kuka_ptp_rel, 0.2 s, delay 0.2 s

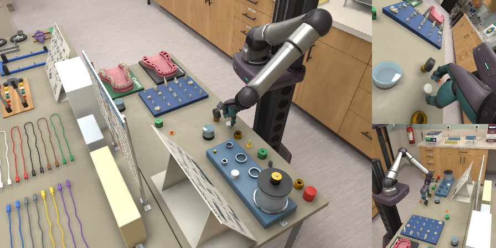R joints -97 59 -55 109 24 65 123, 303 216 46, 0 0 -100, -6 -100 0, 45, tips 15 17 124, 23 77 125, 6 77 126, -10 40 66, -21 39 60. Torso joints 678. Base. Camera 793 1080 923, -23 -70 -67, -94 35 -5

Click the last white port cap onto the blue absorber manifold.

PTP_REL {A1 0.25, A2 0.41, A3 0.41, A4 -0.11, A5 0.25, A6 -0.38, A7 0.06}
GRIP(45.3)
